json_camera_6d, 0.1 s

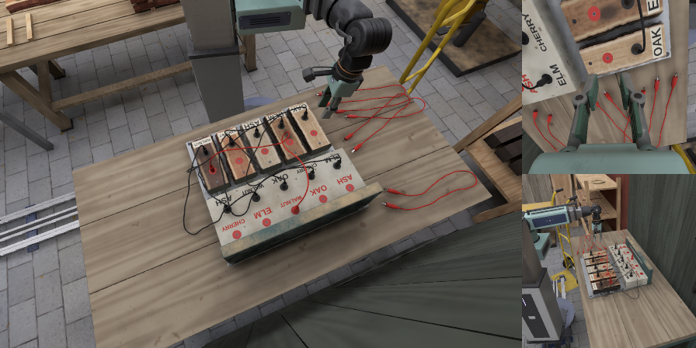R 181 -186 753, -17 42 89, -14 -90 40, 30. Base. Camera 1606, -1 -41 -91
{"arm": {"position": [0.181, -0.186, 0.753], "rotation": [-0.976, 0.054, -0.212, -0.138, -0.904, 0.404], "gripper": 0.030}, "base": [0.000, 0.000, 0.000]}

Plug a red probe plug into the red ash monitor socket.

{"arm": {"position": [0.243, -0.207, 0.780], "rotation": [-0.961, -0.015, -0.277, -0.103, -0.907, 0.409], "gripper": 0.030}, "base": [0.000, 0.000, 0.000]}
